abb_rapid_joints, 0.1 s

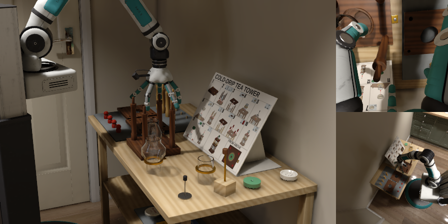R joints 26 28 118 1 35 -43, 477 -198 160, 0 1 -100, 96 28 0, 145, tips 0 -76 147, 113 -37 129, 48 67 147, -49 67 147, -112 -36 130. Torso joints 682. Base. Camera -603 -1648 715, 58 75 -31, 79 -61 0
MoveAbsJ [25.6,27.8,117.6,0.5,34.6,-42.6], vmax, fine, tool0;
g_MoveTo 145.2;
Set_thumb [0.0,-76.4,147.0];
Set_index [113.1,-36.9,128.9];
Set_middle [48.4,66.8,147.1];
Set_ring [-48.6,67.1,146.9];
Set_little [-112.5,-36.4,129.6];
Set_torso [681.9];
Set_base [0.0,0.0,0.0];

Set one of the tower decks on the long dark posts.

MoveAbsJ [20.9,28.0,115.5,1.6,36.8,-33.1], vmax, fine, tool0;
g_MoveTo 129.8;
Set_thumb [0.0,-71.4,147.0];
Set_index [113.1,-37.1,128.9];
Set_middle [42.4,57.8,147.1];
Set_ring [-42.6,59.1,146.9];
Set_little [-113.0,-36.4,129.4];
Set_base [-0.1,0.1,0.0];
